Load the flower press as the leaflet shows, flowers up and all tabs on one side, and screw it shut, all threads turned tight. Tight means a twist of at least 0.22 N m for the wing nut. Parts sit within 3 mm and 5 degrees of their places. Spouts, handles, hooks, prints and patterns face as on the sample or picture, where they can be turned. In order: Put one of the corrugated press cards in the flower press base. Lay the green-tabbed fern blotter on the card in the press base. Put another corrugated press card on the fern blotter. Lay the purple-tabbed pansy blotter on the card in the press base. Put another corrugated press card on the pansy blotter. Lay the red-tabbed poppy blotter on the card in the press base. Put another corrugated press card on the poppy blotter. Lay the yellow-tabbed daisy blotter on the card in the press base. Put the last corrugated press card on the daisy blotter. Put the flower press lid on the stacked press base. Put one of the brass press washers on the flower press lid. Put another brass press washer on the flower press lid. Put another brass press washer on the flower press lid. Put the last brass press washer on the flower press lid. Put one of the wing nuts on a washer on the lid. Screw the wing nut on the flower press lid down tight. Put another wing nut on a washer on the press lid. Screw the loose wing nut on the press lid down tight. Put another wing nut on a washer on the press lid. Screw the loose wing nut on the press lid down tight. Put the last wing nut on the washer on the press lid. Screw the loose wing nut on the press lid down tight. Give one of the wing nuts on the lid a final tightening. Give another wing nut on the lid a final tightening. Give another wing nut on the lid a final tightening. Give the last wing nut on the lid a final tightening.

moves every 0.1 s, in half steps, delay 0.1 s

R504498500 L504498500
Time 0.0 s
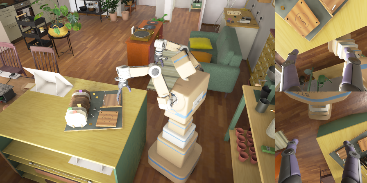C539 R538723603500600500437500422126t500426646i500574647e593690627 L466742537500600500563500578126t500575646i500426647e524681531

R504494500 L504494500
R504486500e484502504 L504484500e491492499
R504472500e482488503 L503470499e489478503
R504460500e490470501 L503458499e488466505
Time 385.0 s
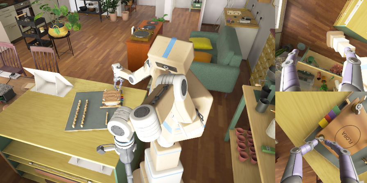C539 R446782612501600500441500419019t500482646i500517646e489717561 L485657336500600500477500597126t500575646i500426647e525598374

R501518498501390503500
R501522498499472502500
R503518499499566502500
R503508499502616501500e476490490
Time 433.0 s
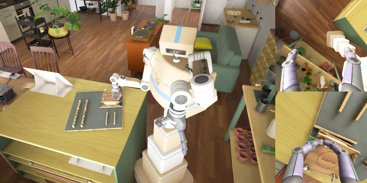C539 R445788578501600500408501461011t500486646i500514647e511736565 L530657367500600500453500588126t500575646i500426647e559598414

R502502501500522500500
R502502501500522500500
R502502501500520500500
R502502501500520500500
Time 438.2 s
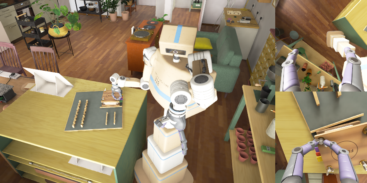C539 R445788578501600500405500531013t500485646i500515647e511736568 L530657367500600500453500588126t500575646i500426647e559598414

Rt500497500i500503500
R502496501
R500478500500500500500t500497500i500503500
R497458501500492500500
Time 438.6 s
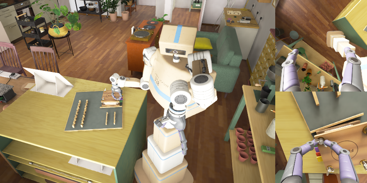C539 R445788578501600500405501532017t500483646i500516646e510736568 L530657367500600500453500588126t500575646i500426647e559598414

R480456502500464500500i500501500
R464474502500432500500t500503499i500497499
R453490500500410500500t500506498i500492497
R451496501500404500500t500501500i500498500
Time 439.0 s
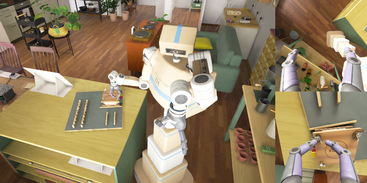C539 R441781578500600501400500508022t500480646i500519646e506735569 L530657367500600500453500588126t500575646i500426647e559598414

R452498502498402499500t500504499i500493498
R452498502497404501500t500498501i500503502
R452498502499404502500i500503501
R452498502499404502500
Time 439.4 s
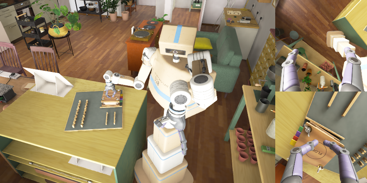C539 R431781578501600500418501443012t500484645i500513645e496733566 L530657367500600500453500588126t500575646i500426647e559598414

R452498502499402502500
R451496501500402500500
R451496501500404500500
R455496501499408502500
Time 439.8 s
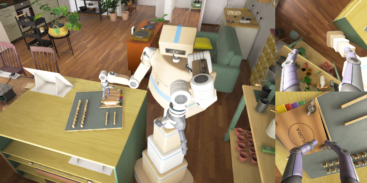C539 R420781579501600500473500404019t500482646i500517646e486728566 L530657367500600500453500588126t500575646i500426647e559598414

R464498502499424502500
R474498501499444502500
R486496501499468502500
hold
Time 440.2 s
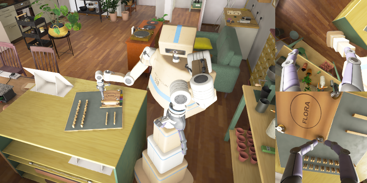C539 R412782579501600500528500404019t500482646i500517646e478723568 L530657367500600500453500588126t500575646i500426647e559598415

R503496499502498501500
hold
R503496499500500500500
hold
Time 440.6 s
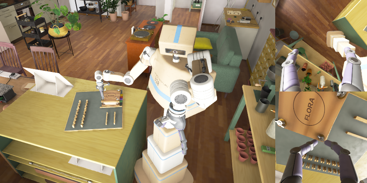C539 R411781579500600500533500406019t500482646i500517646e477723569 L530657367500600500453500588126t500575646i500426647e559598415

hold
R503500499500492500500
R503504499499482502500
R503510499499480502500
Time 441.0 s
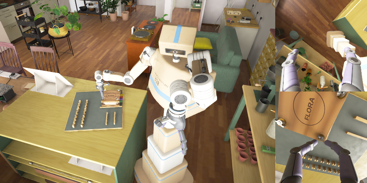C539 R411782579501600500535500406019t500482646i500517646e477723569 L530657367500600500453500588126t500575646i500426647e559598415

R503516499500486500500
R503518499500492500500
R502520501
R502514501
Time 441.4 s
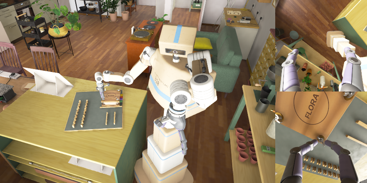C539 R411785579500600500545500411019t500482646i500517646e477722570 L530657367500600500453500588126t500575646i500426647e559598415

hold
hold
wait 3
R505496499
hold
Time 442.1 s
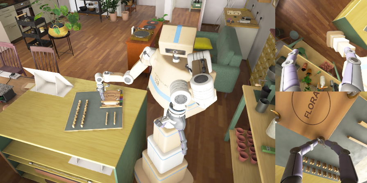C539 R411787579500600500545500411019t500482646i500517646e477722571 L530657367500600500453500588126t500575646i500426647e559598415

hold
hold
R503498499500518500500t500505500i500496500
R503496499500536500500
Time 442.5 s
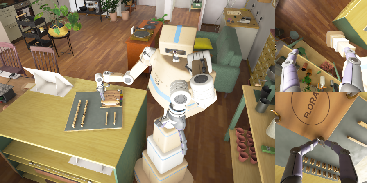C539 R411787579500600500545500411019t500482646i500517646e477722571 L530657367500600500453500588126t500575646i500426647e559598415

R503496499500548500500i500496500
R502496501500558500500t500499500i500496500
R503498499502574501500t500501500i500499500
R503498499502588501500t500506498i500492497
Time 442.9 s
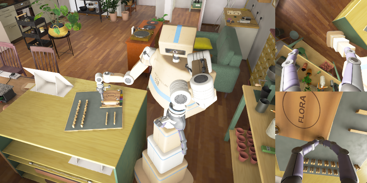C539 R411787579500600499514499401013t500485646i500514647e478723569 L530657367500600500453500588126t500575646i500426647e559598415

R503498499500604500500t500511496i500486494
R503496499500612500500
R503496499500614500500t500508497i500489496
R503496499500616500500t500509496i500488495
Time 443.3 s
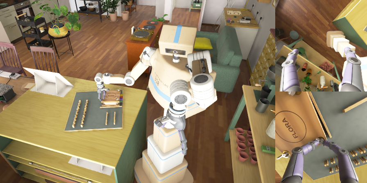C539 R411787578500600500447500415010t500486646i500513646e478724567 L530657367500600500453500588126t500575646i500426647e559598415

R503496499501610498500t500510496i500487495
R503496499501602498500
R503496499500584500500t500511495i500485493
R503498499500562500500t500512495i500484493
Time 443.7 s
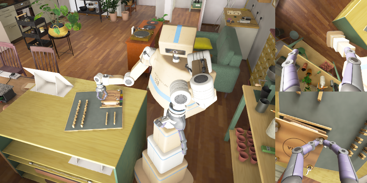C539 R411787579501600500402500478010t500486646i500513646e477723566 L530657367500600500453500588126t500575646i500426647e559598415

R503500499500542500500t500513494i500483492
R503504499502526501500
R503504499500520500500
R503504499501518498500e486492492
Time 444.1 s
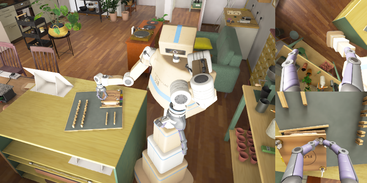C539 R411787579500600500401500512009t500487646i500512646e476722565 L530657367500600500453500588126t500575646i500426647e559598415

R503502499501516498500
R503502499500516500500
R503502499500516500500
R503502499500518500500
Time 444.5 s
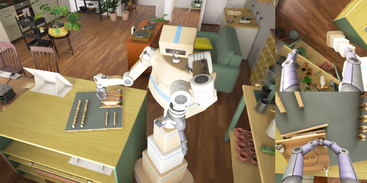C539 R411788579500600500403500524009t500487645i500512645e475722564 L530657367500600500453500588126t500575646i500426647e559598414

R503502499500518500500
R503502499500518500500
R503502499498516499500
R503502499498516499500
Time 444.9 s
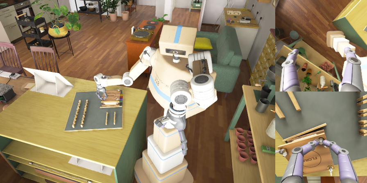C539 R411788578500600500407500536009t500487645i500512645e474721563 L530657367500600500453500588126t500575646i500426647e559598414

R503502499500518500500
R503502499500518500500
R503502499500518500500
R503502499500518500500
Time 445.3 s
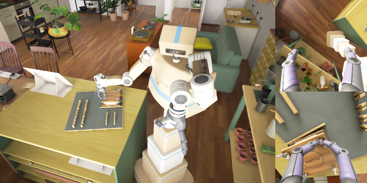C539 R411788579500600500411500546009t500487645i500512645e474721563 L530657367500600500453500588126t500575646i500426647e559598414

R503502499500518500500
R503502499500518500500
R503502499498518499500
R503502499498518499500
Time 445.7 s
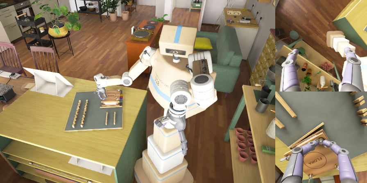C539 R411788578500600500418500557010t500487645i500513645e473720563 L530657367500600500453500588126t500575646i500426647e559598414

R503502499500518500500
R503502499500518500500
R503502499500518500500
R503502499500518500500
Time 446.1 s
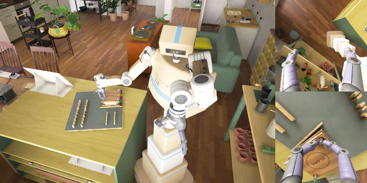C539 R411788578500600500425500566010t500487645i500513645e472720562 L530657367500600500453500588126t500575646i500426647e559598414

R503502499500518500500
R503502499498518499500
R503502499498520499500
R503502499500520500500
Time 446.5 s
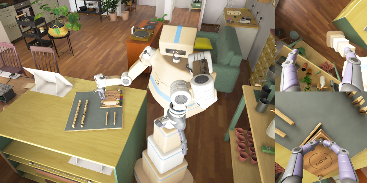C539 R411788578500600500433500574010t500487645i500513646e471719562 L530657367500600500453500588126t500575646i500426647e559598414

R503502499500518500500
R503502499500518500500
R502502501500518500500
R503502499500520500500
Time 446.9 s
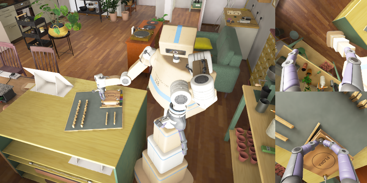C539 R411788578500600500443500582010t500487645i500513646e471718561 L530657367500600500453500588126t500575646i500426647e559598414

R503502499498520499500
R502502501499518497500
hold
R503502502500506500500
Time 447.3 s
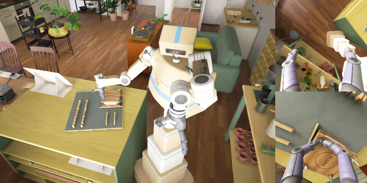C539 R411788578500600499453501588010t500486645i500513646e469717560 L530657367500600500453500588126t500575646i500426647e559598414

hold
hold
R504504500500512500500
R504506500500518500500
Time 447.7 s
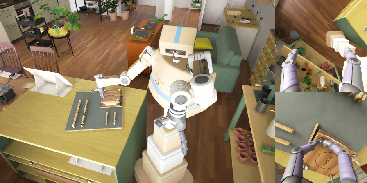C539 R411788578500600500454500589011t500486646i500513646e470717560 L530657367500600500453500588126t500575646i500426647e559598414

R503506502499522497500t500512495i500483493
R502498501500498500500t500507498i500489497
Rt500506498i500492498
hold
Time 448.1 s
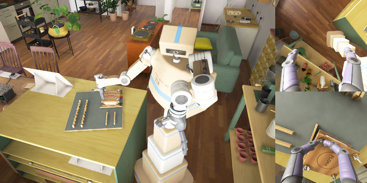C539 R411788578499600500457500590012t500486646i500514646e470717560 L531657367500600500453500588126t500575646i500426647e559598414

hold
Rt500507497i500490496
Rt500508497i500488496
R502502501500508500500t500509496i500487495
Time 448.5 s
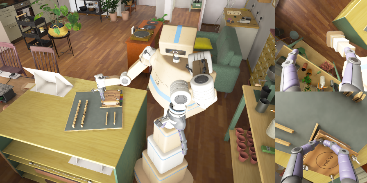C539 R411787578499600500455500589012t500486646i500514646e470718560 L530657367500600500453500588126t500575646i500426647e559598414

R502504501500510500500
R502504501500512500500t500511496i500485494
R502504501498514499500t500512495i500483493
R502504501498516499500
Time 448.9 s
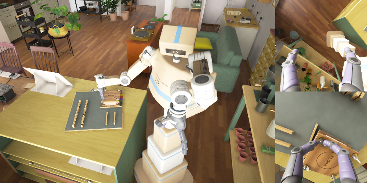C539 R411788578499600500459499591013t500485646i500514646e469717560 L531657367500600500453500588126t500575646i500426647e559598414

R502504501500516500500t500514494i500481492
hold
R502498501500500500500
hold
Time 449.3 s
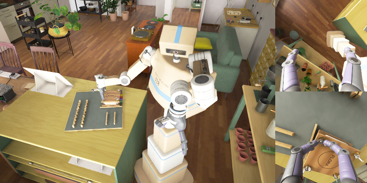C539 R411788578499600500463500593013t500485646i500515646e469717560 L531657367500600500453500588126t500575646i500426647e559598414

hold
hold
hold
R502498501500500500500
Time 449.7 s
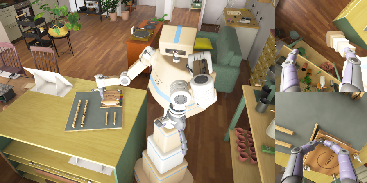C539 R411788578499600500460500592013t500485646i500515646e470717560 L530657367500600500453500588126t500575646i500426647e559598414

hold
hold
hold
hold
Rt500511496i500483493
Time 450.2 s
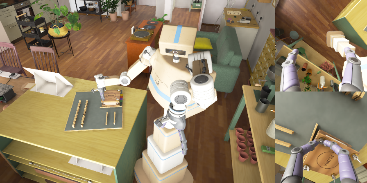C539 R411788578500600500458500591013t500486646i500515646e470718560 L530657367500600500453500588126t500575646i500426647e559598414

Rt500498499i500497498
Rt500483501i500515501
Rt500477501i500523501
Rt500476500i500526501
Rt500487500i500517500
Rt500496500i500506500
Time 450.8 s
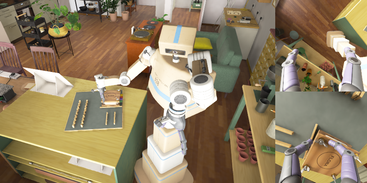C539 R411788578500600500460500592052t500465646i500533647e470717560 L530657367500600500453500588126t500575646i500426647e559598414

R504496500t500501500
R503486502500504500500i500498500
R502466501500506500500
R505442503500504504500
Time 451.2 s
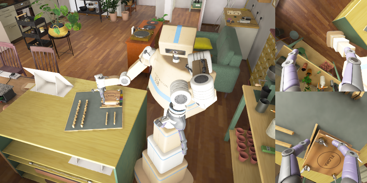C539 R411787578500600500461500592062t500461646i500539647e470718560 L530657367500600500453500588126t500575646i500426647e559598414

R517422503502502513500e536526558
R533416499504502521500e567540591
R552422491503500530500e592542600
R563428488503498534500e599534588
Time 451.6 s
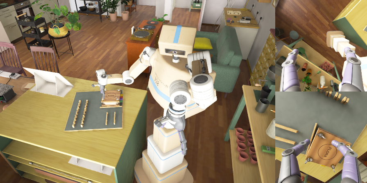C539 R413773579491600502464494593061t500461646i500538647e477722572 L530657367500600501453500588126t500575646i500426647e559598415

R565428487504498537500e603524574
R562430490505498535500e590510564
R545444494503500530500e564498554
R531462495502500520500
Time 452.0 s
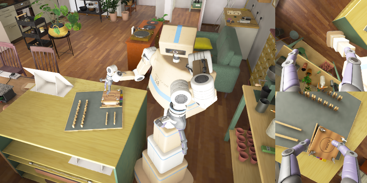C539 R425759576466594505466482592061t500461646i500538647e497727589 L531657367500600500453500588126t500575646i500426647e559598414

R515480497499500509500
hold
R502496501
hold
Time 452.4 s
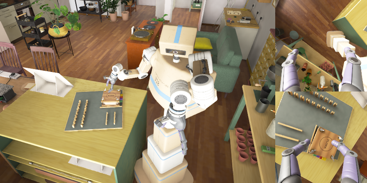C539 R428754576458590506467479592061t500461646i500538647e503726594 L530657367500600500453500588126t500575646i500426647e559598414

hold
hold
hold
hold
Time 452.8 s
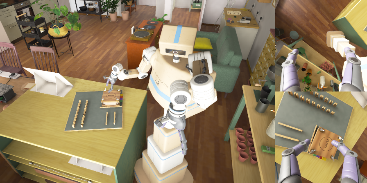C539 R428754576458591506467479592061t500461646i500538647e503726595 L530657367500600500453500588126t500575646i500426647e559598414

hold
hold
hold
hold
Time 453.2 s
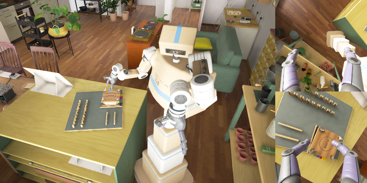C539 R428754576458591506467479592061t500461646i500538647e503726595 L530657367500600500453500588126t500575646i500426647e559598414

done
